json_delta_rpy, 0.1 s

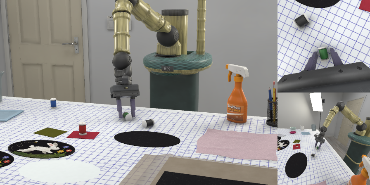R 631 -18 21, 30 20 -93, 62 -78 4, 43. Camera 2084 533 470, -92 -32 -22, -32 95 -1

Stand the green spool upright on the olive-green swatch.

{"arm": {"position": {"x": -0.2, "y": -0.7, "z": -0.8}}}
